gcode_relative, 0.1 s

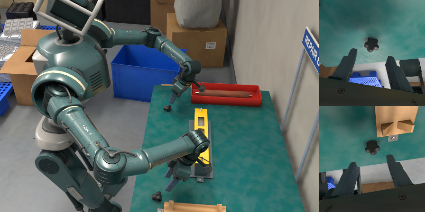R 416 -292 894, -43 -4 -90, 9 -100 0, 52. L 414 231 891, -33 20 -92, -49 -87 -1, 52. Base. Camera 450 -1125 1827, -7 81 -59, 100 8 0

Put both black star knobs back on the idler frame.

T1 G91 G1 X-1.9 Y-0.8 Z-5.6 A0.0 B0.0 C-0.5 S51.8
T2 G91 G1 X-2.3 Y1.4 Z-5.3 A-0.1 B0.2 C-0.3 S52.4
